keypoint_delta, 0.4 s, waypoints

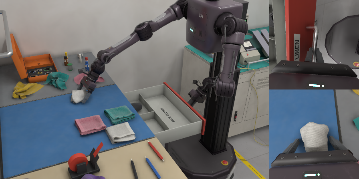R -335 947 1546, -53 79 -31, -49 1 87, 108. L 336 1062 1599, -56 83 -5, 77 54 33, 12. Base. Camera 1744, 0 50 86, 100 1 0

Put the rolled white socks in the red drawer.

R492498496502498496496497503 L506500501494495497511508504 B500500500
